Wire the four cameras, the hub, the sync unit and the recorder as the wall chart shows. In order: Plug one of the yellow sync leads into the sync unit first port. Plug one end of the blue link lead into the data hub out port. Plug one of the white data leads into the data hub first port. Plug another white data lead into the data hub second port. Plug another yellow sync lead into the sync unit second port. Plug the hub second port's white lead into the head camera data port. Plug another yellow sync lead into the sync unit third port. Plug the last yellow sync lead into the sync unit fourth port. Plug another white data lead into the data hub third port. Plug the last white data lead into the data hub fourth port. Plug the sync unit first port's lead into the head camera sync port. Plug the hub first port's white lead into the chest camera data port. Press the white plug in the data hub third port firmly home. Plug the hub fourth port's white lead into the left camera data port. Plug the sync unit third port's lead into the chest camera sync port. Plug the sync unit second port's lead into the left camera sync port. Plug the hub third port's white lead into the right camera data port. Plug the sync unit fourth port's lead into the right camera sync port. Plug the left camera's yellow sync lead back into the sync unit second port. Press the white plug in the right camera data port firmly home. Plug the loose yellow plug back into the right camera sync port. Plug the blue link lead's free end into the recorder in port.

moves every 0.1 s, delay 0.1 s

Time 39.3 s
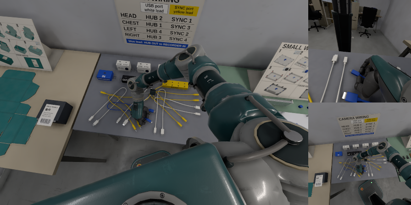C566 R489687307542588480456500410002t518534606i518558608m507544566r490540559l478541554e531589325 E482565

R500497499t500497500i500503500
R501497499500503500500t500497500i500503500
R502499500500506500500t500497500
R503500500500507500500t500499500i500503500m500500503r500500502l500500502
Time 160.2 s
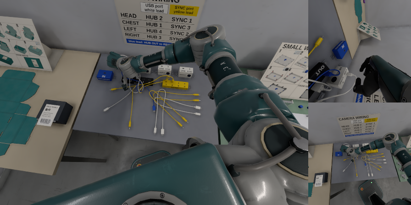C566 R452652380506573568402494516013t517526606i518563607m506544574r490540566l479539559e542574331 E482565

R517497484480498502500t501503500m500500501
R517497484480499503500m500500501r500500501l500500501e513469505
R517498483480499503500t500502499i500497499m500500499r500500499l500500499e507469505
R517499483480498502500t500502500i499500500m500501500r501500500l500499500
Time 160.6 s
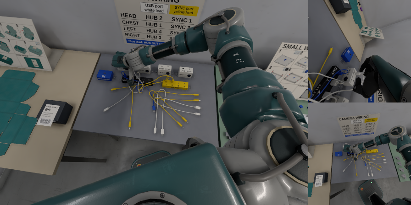C566 R459651373502589545401494516009t518529606i518563607m506543574r490540566l479539559e548562333 E482565

R519501481480497502500t500502500i500499500m500501500l501500500
R520502480482496502500i500502501m500500501r500500501l500500501
R518503483486495501500
R513503487491496500500i500501500
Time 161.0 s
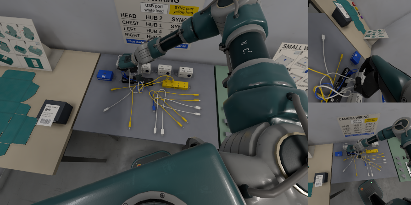C566 R466652365497597522401494512007t518531606i518563608m506544574r490540566l479539560e548549334 E482565

R510503489494496499500t500499500
R509503489494496500500
R509502490494497500500e495492500
R514504487493495500500e503500500
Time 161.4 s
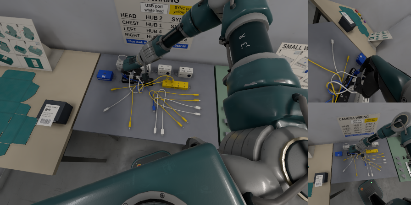C566 R470653361496599514400495508008t518530606i518563608m506543574r490540566l478539560e545544334 E482565

R523509478489492499500e512505499
R530511472486489499500e517507498
R533513469485488498500e517511498
R532512470485487497500e515513498
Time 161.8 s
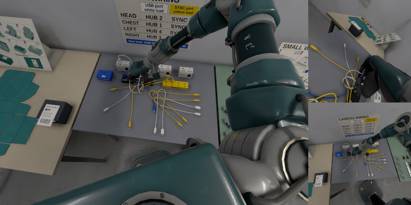C566 R480657352496600498400496497008t518530606i518563608m506543574r490540566l478539560e550545333 E482565

R532512470484487497500e513515498
R532512469484487497500
R532512469485488496500
R532512469486487495500
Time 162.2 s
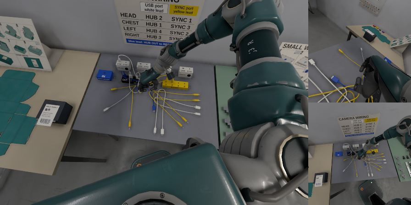C566 R495662337503596474403497477008t518530606i518563608m506543574r490540566l478539560e555551332 E482565

R533512469487486495500e525530491
R534511468489486495500e532534488
R538511467493485495500e528525488
R536509464495483496500e522517489
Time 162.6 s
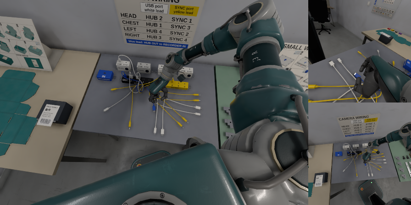C566 R510667323516591461409498459008t518530606i518564608m506543574r490540566l478539560e565561328 E482565

R536509463498482497500e523516488
R535510465499483498500e524515486
R531513470500485499500e521516486
R524514476500488499500e516518487
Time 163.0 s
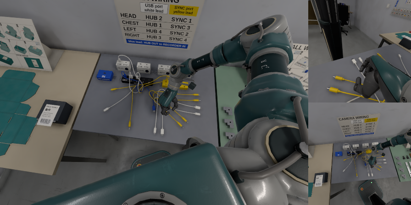C566 R525672310528589464421500438008t518530606i518564608m506543574r490540566l478539560e575567323 E482565

R516514483501491499500e510518490
R510512489501495500500e506513493
R504510494500498500500e502509496
R501506498
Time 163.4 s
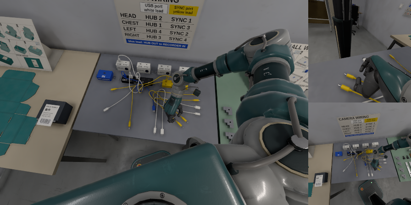C566 R530676305531589467427500432008t518530606i518564608m506543574r490540566l478539560e578572320 E482565

hold
R499500499
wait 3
R502502496502500498500
R504506493504501496500
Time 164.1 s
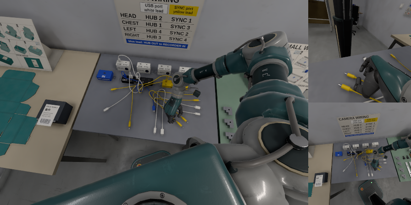C566 R530677305531589467427500432008t518530606i518564608m506543574r490540566l478539560e578573320 E482565

R506510491505502494500e503504497
R507513490506502494500e506507494
R506514492504501496500e503509495
R503512495502501498500
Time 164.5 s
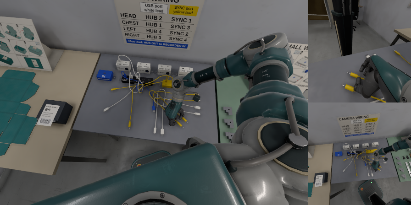C566 R533682302538589473426511434008t518530606i518564608m506543574r490540566l478539560e579575319 E482565

R500510498
R500508499
R499506499
R499504498
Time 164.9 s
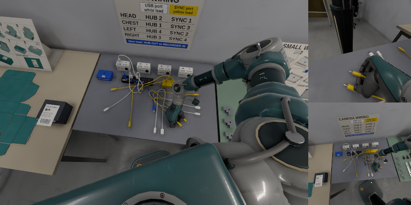C566 R534686301538588473426512434008t518530606i518564608m506543574r490540566l478539560e578577318 E482565

hold
hold
Rt499503501i500498501
Rt499505501i500496501
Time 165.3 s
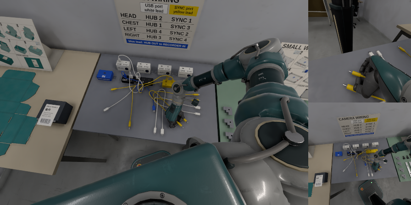C566 R533686302538588473426512434008t519530606i518563607m506543574r490540566l478539560e578577319 E482565

Rt499505500
Ri500495500
Rt498502500i500495500
Rt498499500i500499500
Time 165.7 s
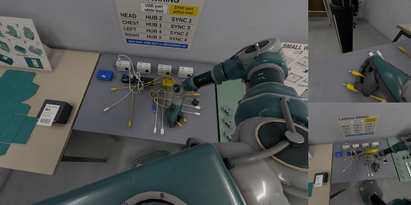C566 R533686302538588473426512434001t519535606i518559608m506543574r490540566l478539560e578577319 E482565

Rt499500499i500498499m500500499r500500499l500500499
Rt500504497i501496498m500500497r500500497l501500497
Rt500506496i501494497
Rm500500497r500500497l501501497
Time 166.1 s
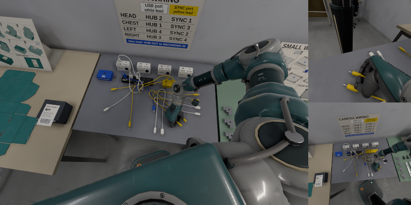C566 R533686301538588473426512434000t518535606i519557607m506543572r490540564l479539558e578578319 E482565

Rt500507497i501493497m500500497r500500497l501501497
Rm500500497r500500497
Rm500500497r500500497l500500498
R501501499t501509496i502491496m500500497r500500497l500500498
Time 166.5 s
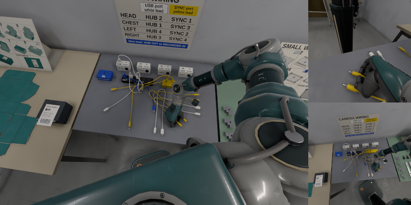C566 R533686301538588473426512434000t518535606i519557607m506543569r490540561l479540555e578578319 E482565

R501500499t502515493i503487493m500500497l500500498
R501497500t502516491i503485491m500500497r500501498l500501498
R500493500t501517490i503484490
R499488500t501515492i503485491m500501498r500501498l500501499
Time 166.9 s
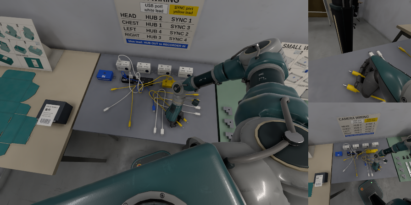C566 R534686301538588473426512434000t519536606i518557608m506544565r490540558l479540553e578577319 E482565

R498484502501500501500t501510495i502489494m500501498l500501499
R499481505502501503500t500507496i501492495r499501499
R501481509504502505500m500501499l500501499
R503482512507504507500i502492496r500502499
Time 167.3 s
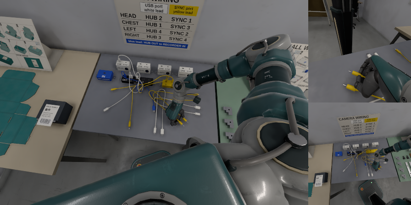C566 R533679303535590474425511435000t519535606i518556608m506545563r490541557l478542551e583572317 E482565

R504483516509505509500t501508496
R505484518510506510500
R506486520511506511500
R506487520512506512500
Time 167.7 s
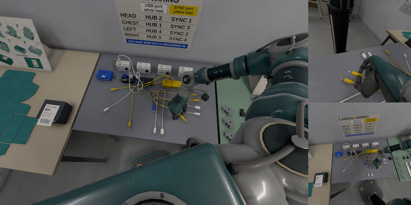C566 R535673311522596484419509442001t519535606i520556608m506545562r490543556l478542551e594566310 E482565

R506488520513506511500
R506490519513507511500
R506491520513507511500
R506493520514507510500
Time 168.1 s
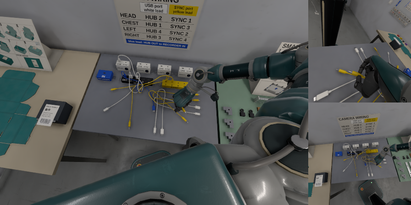C566 R536669319507600499414506450001t519535606i520556609m506545562r490543556l478542551e601563303 E482565

R506493520515508510500
R506494519515508509500
R506493520515508509500
R505493521515508509500r499500500
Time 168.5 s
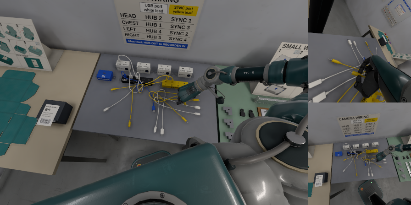C566 R539666330493597522408502462001t519535606i520556609m506545562r490543556l478542551e608561294 E482565

R506494520515508508500t501509496i501491494
R506494520516508508500
R505494520516508508500t501508497i500492495
R506494520516508507500t501510495i500490494
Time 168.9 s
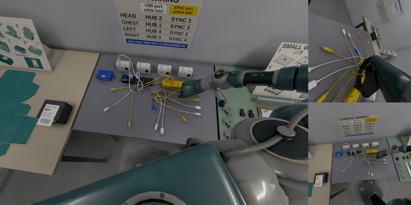C566 R541664338486591540404498471001t519535606i520556609m506545562r490543556l478542551e610561289 E482565

R505495520516508506500t501509496i501491495
R506496520517509506500t501508496i502492495
R506498520517509505500t501510495i502491494
R506500520517509505500t501511494i502489493
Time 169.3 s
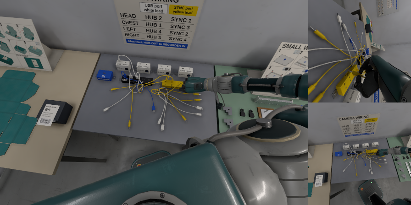C566 R544662349485576563402494484001t519535607i519556608m506545562r490543556l478542551e612566283 E482565

R505501521518509505500t502513493i503487492
R506503521518510504500t502515492i503486491
R504505519516509503500t502516491i503485490e494529490
R499507517513508502500t502517490i504484489e492529493
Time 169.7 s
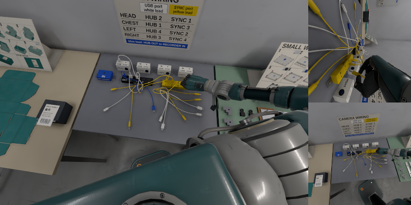C566 R546662358490559580401491495000t519535607i518556608m506545562r490543556l478542551e611577278 E482565

R493508516510506501500t502515491i503486490e490529494
R488509512507505500500t501511494i502489493r500501499e488529496
R483508509505503500500t501508496i502492495
R480506507
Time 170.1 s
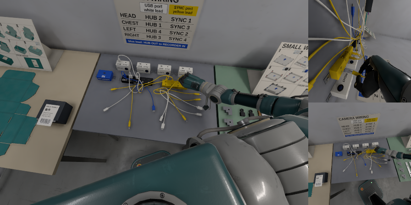C566 R544666365496548588401490501000t519535607i519556608m506545562r490543556l478542551e606589276 E482565

R483504505
R486501502t499508496i501491495
R491500500
R494499500
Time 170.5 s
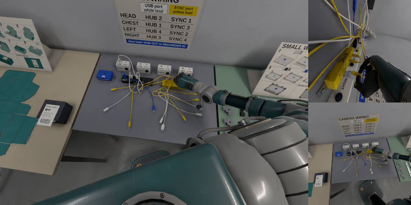C566 R537668367496547588401490501000t519535607i519556608m506545562r490543555l478542551e604594277 E482565

hold
R498499499
hold
hold
